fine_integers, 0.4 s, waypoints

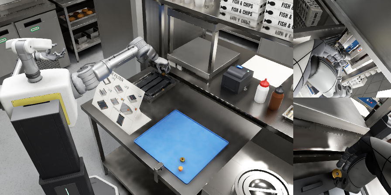R 567 -779 941, -1 -1 -100, -19 -98 1, 23, tips 15 31 134, 26 70 135, 7 71 135, -11 47 60. L 700 -56 1210, -7 -78 63, 2 63 78, 50, tips 13 -17 134, 26 -84 135, 7 -84 135, -11 -44 71. Base. Camera -1048 -313 2113, 75 -15 -65, -23 -97 -5
56705,-77883,94135,31174,-3012,-209,2295,1538,3100,13366,2554,6954,13494,685,7076,13515,-1071,4702,6006,70036,-5614,121008,8925,-608,-475,5027,1315,-1743,13388,2577,-8377,13544,697,-8402,13488,-1060,-4370,7092,0,0,0

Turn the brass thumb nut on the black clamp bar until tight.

56729,-77874,94029,30033,9334,-11,3442,1447,2601,13369,2567,7557,13511,683,7550,13500,-1068,4464,6960,70005,-5757,121022,8932,-604,-469,5022,1271,-1771,13363,2575,-8456,13544,693,-8477,13483,-1059,-4385,7064,7,-6,3
